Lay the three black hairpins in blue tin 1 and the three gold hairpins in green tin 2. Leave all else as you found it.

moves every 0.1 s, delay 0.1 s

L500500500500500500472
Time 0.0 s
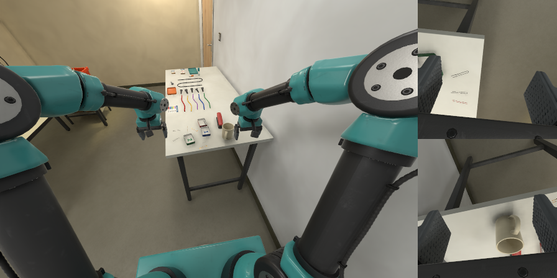C545 R547623379500600500401500485094 L437619376500600500401500486094

L500506507500504500500
L500515517500511500500
L500521524500516500500
L500522525500517500500
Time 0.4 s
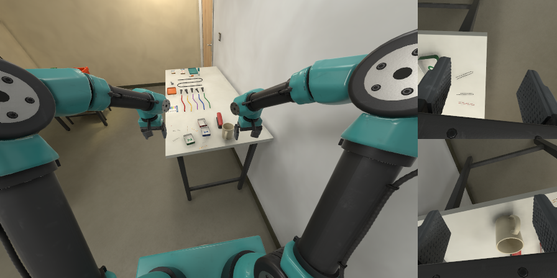C545 R547623379500600500401500485094 L437624382500600500400500500066

L499523526500517500500
L499522526500517500500
L500522527500517500500
L500523526501517500500
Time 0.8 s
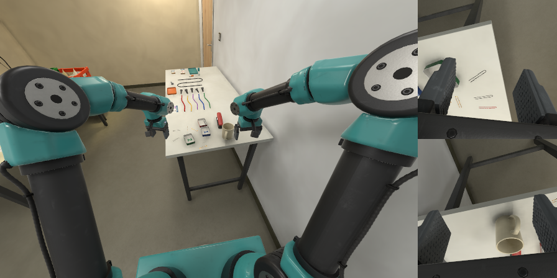C545 R547623379500600500401500485094 L437634393500600500403500526066

L500523526501517500500
L500522526500517500500
L500523527500517500500
L499523526501517500500
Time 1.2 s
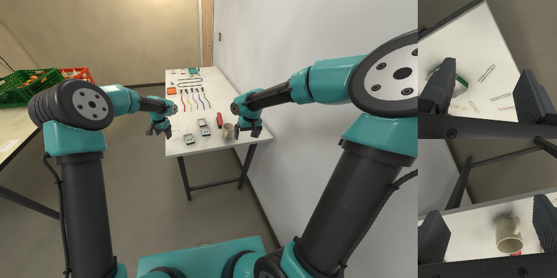C545 R547623379500600500401500485094 L437644405500600500413500550066

L499523526501517500500
L499522526500517500500
L500521524500516500500
L500519522500514500500
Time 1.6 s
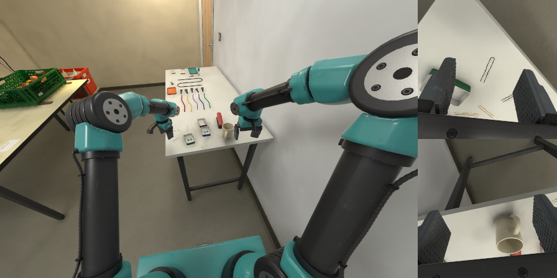C545 R547623379500600500401500485094 L436654416500600499429500570066

L500514516501510500500
hold
hold
L500500500500500500500
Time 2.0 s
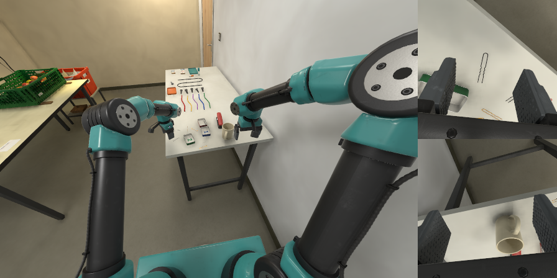C545 R547623379500600500401500485094 L436657420500600500435500576066

hold
L500500500500500500460
L502507502500500500460
L506518505499500501462
L508526506
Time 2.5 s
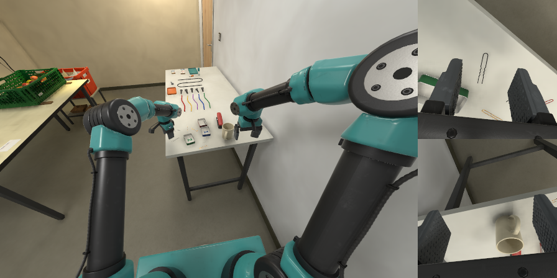C545 R547623379500600500401500485094 L437661421500600499435500576045

L507527505
L504524504
L503520502
L501514501
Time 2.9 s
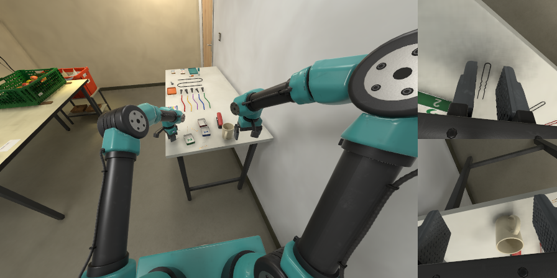C545 R547623379500600500401500485094 L440672422499600499436500576025

L500510500
L500506500
L501503500500500501476
hold
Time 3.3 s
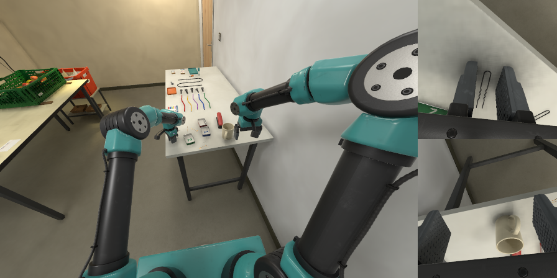C545 R547623379500600500401500485094 L440674423499600499435500576021

L501503499499500500500
hold
hold
hold
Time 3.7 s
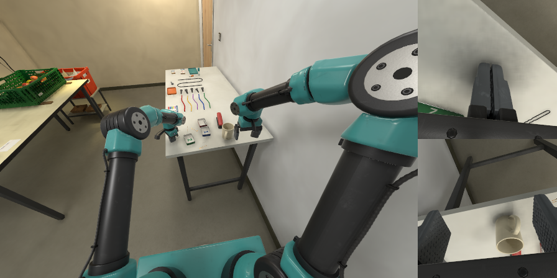C545 R547623379500600500401500485094 L440674423499600499435500576001

L501487500500495500500
L505473501500490500500
L516469504500486500500
L527477506500484500500
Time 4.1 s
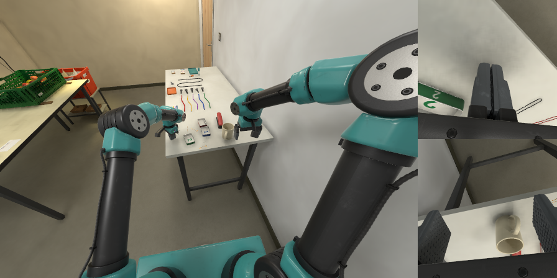C545 R547623379500600499401500485094 L443665423499600499426500567001

L536486508500483500500
L539496509500483500500
L542501510500483500500
L542501510500483500500
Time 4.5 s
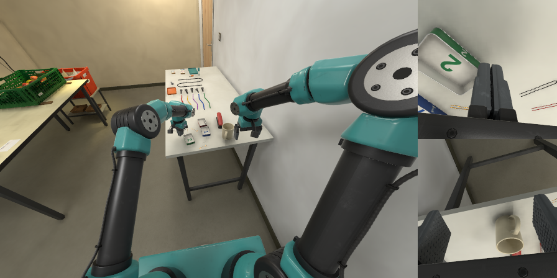C545 R547623379500600499401500485094 L460662427499600499411500546001

L542501510500483500500
L542501510500483500500
L541502510501484500500
L541501510501484500500
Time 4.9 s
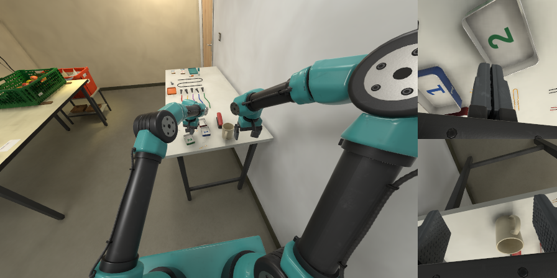C545 R547623379500600499401500485094 L478662431499600499402499522001

L542501510500484499500
L538501510500484499500
L533501508500486500500
L528501506501489500500
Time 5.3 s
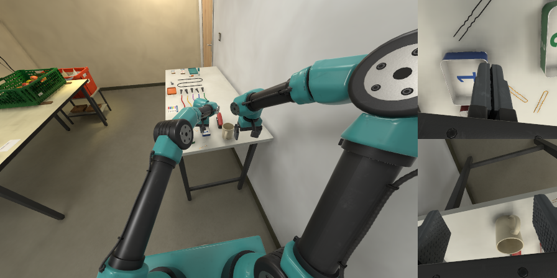C545 R547623379500600500401500485094 L494662435500600499400500498001

L516501504
L505500501500498500500
hold
hold
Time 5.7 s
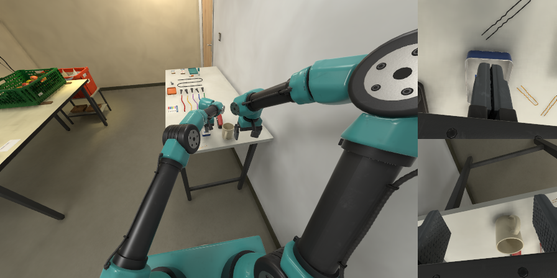C545 R547623379500600500401500485094 L498663436500600500400500493001

L497508509
L495516517
L496522512
L499519504
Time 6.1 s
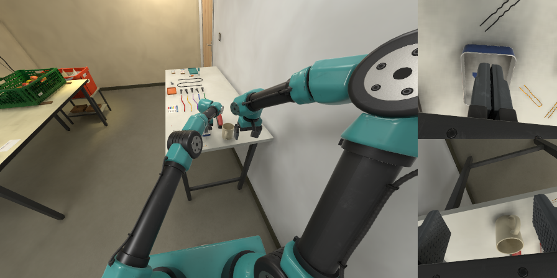C545 R547623379500600500401500485094 L497668440500600500400500493001

L500514501
L500510500500500500511
L500504500
hold
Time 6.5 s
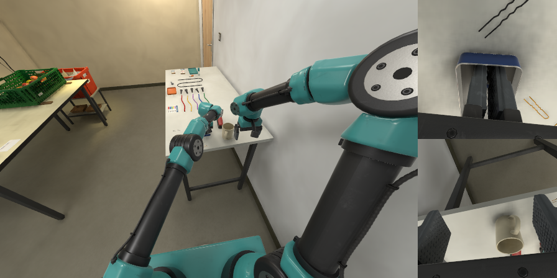C545 R547623379500600499401500485094 L497673441500600500400500493012

L500500500
hold
hold
L500488500
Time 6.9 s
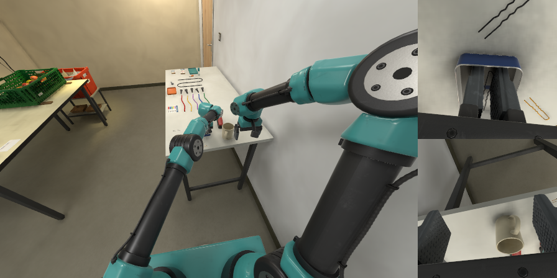C545 R547623379500600499401500485094 L497673441500600500400500493012

L500477499500501500532
L499477494500507500500
L498485488500513500500
L497490483500516500500
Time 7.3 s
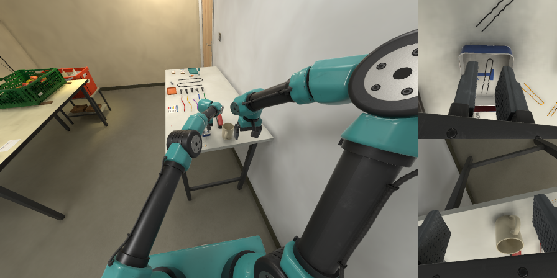C545 R547623379500600499401500485094 L497664438500600500400500503032

L497494478500517500500
L497498477500516500500
L497499477500516500500
L496501477500516500500
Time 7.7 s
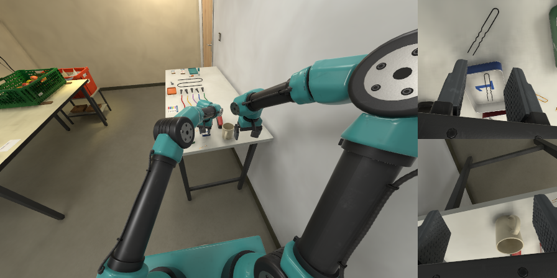C545 R547623379500600499401500485094 L495663429500600500404500528044

L496500477500516500500
L496500477500517500500
L497500480500515500500
L498500487499509500500
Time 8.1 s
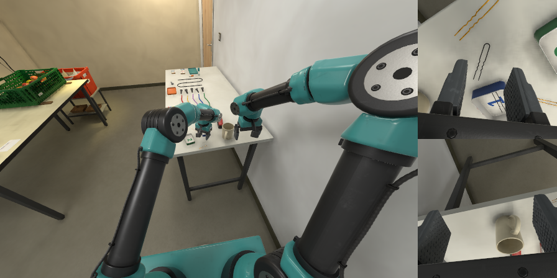C545 R547623379500600499401500485094 L494663419500600501413499550044

hold
hold
hold
L500512502499501500473
L501522502
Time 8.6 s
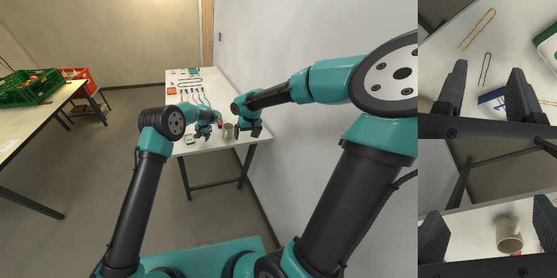C545 R547623379500600500401500485094 L494663418500600500415500552044

L501525501499501500500
L501519501
L500514500500501501500
L500506500
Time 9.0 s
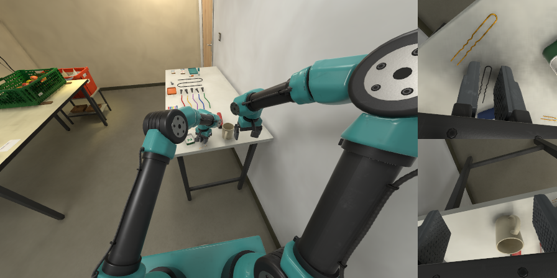C545 R547623379500600500401500485094 L494673419499600498416500554017

L500503500500500500500
hold
L500502500500500500483
hold
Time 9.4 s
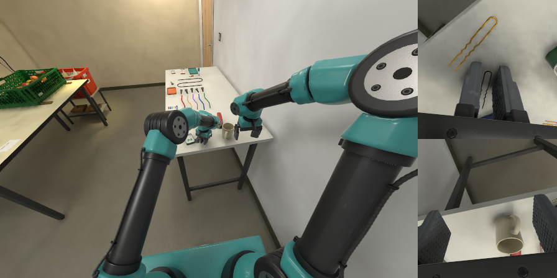C545 R547623379500600500401500485094 L494674418499600499416500554016

hold
hold
hold
hold
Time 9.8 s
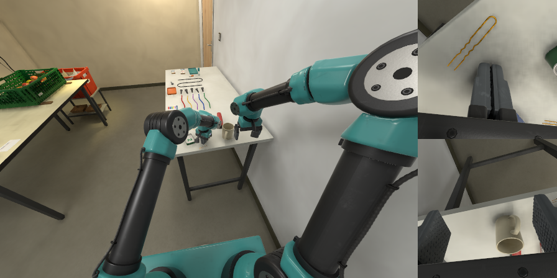C545 R547623379500600500401500485094 L494674419499600499416500554001

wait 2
L501490500499494500500
L501479501500488500500
L501473507501485500500
L502477513500483500500
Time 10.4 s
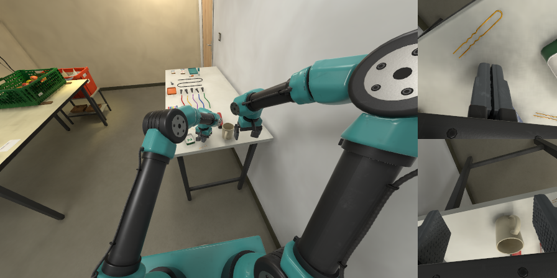C545 R547623379500600500401500485094 L494667420499600499409499541001

L503485520500482500500
L503493525500482500500
L503498527500482500500
L504501528501482500500
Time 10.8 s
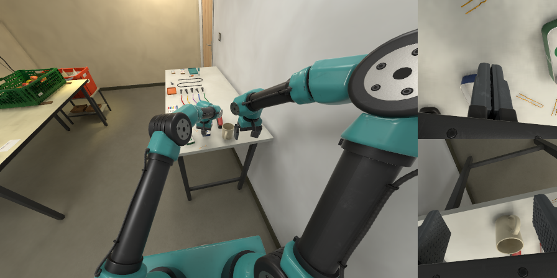C545 R547623379500600500401500485094 L495662430499600499401500515001

L504502528501482500500
L503502525501484500500
L502502515501490500500
hold
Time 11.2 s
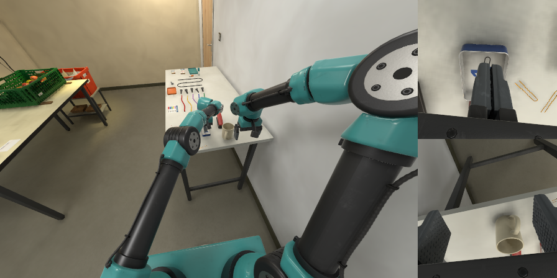C545 R547623379500600500401500485094 L497663439500600500400500493001

L500500501500500500500
hold
hold
L501508502
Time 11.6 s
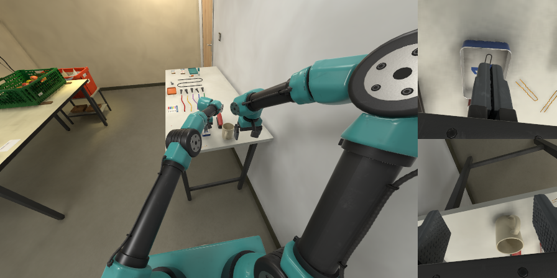C545 R547623379500600500401500485094 L497663439500600500400500493001

L502516504
L501519503
L500517501
L500514500
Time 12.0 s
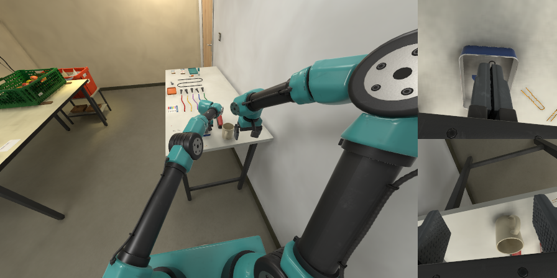C545 R547623379500600500401500485094 L497670441500600500400500493001

L500509500500500500511
hold
L500501501
hold
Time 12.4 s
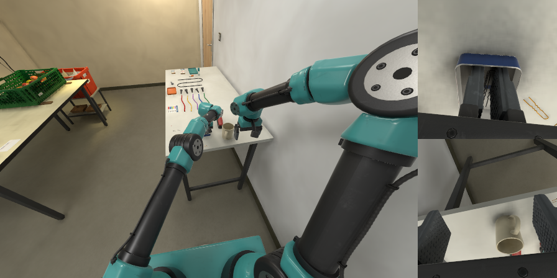C545 R547623379500600500401500485094 L497672441500600500400500493012

hold
hold
L500489500
L499478500500501500540
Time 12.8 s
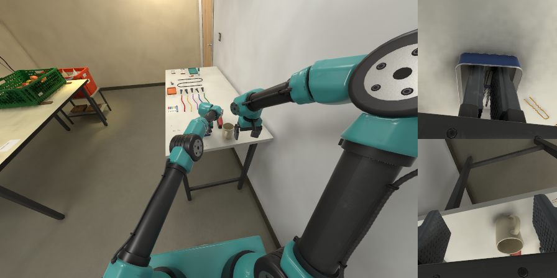C545 R547623379500600499401500485094 L497671441500600500400500493012

L496470500501508500540
L492471500501515500540
L483475502501519500540
L474485503500519500535
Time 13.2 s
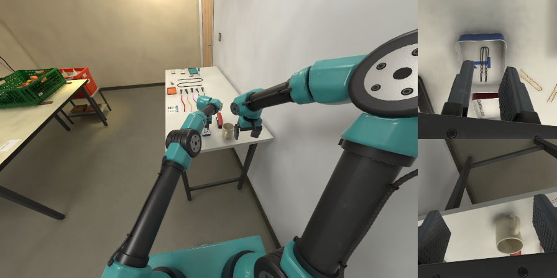C545 R547623379500600499401500485094 L493659441500600501401500512040

L468493503500519500500
L467497504501519500500
L466500504501519500500
L466500504501519501500
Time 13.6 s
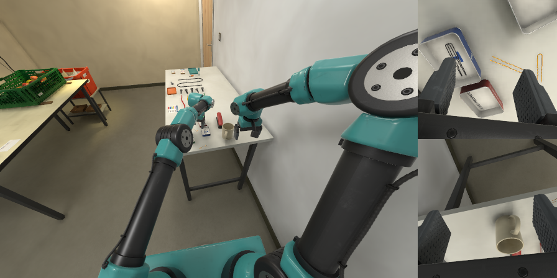C545 R547623379500600500401500485094 L479657443500600502408499540066

L467500503501519501500
L466499503501519500500
L466500504501518500500
L467501504501518501500
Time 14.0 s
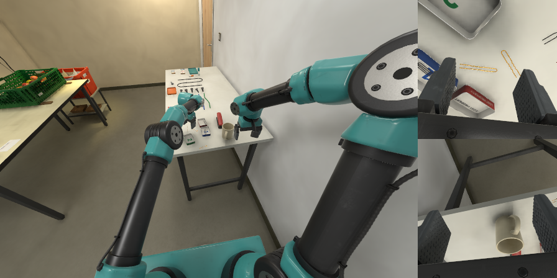C545 R547623379500600500401500485094 L464657444500600503423498564066

L467500504501519501500
L467499504501519501500
L466500504501519501500
L467500503501519501500
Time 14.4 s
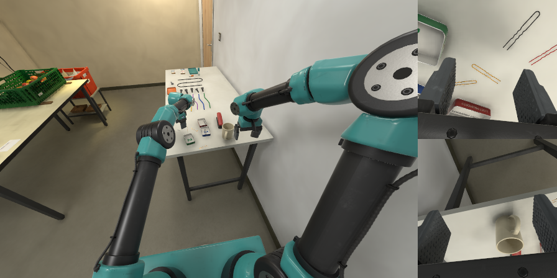C545 R547623379500600500401500485094 L449657446500600505445496584066

L466500503501518501500
L467500504501518501500
L468501504501518501500
L472500503501516501500
